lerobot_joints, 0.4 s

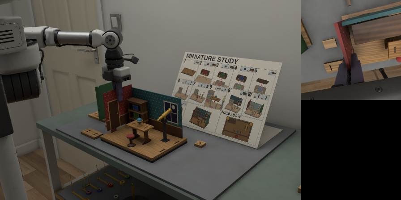R joints -73 102 87 125 78 85 -53, 624 62 153, -1 -1 -100, 1 -100 1, 3. Torso joints 663. Base. Camera -101 -873 543, 65 68 -33, 71 -71 -7
{"j1.pos": -72.9, "j2.pos": 101.8, "j3.pos": 87.4, "j4.pos": 125.0, "j5.pos": 78.1, "j6.pos": 85.2, "j7.pos": -52.6, "grip.pos": 3, "t1.pos": 663.1, "forward.pos": 0.0, "left.pos": 0.0, "turn_left.pos": 0.0}

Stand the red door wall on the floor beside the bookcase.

{"j1.pos": -72.8, "j2.pos": 101.4, "j3.pos": 88.3, "j4.pos": 125.0, "j5.pos": 78.9, "j6.pos": 84.8, "j7.pos": -52.6, "grip.pos": 0, "t1.pos": 663.1, "forward.pos": 0.1, "left.pos": 0.0, "turn_left.pos": 0.0}
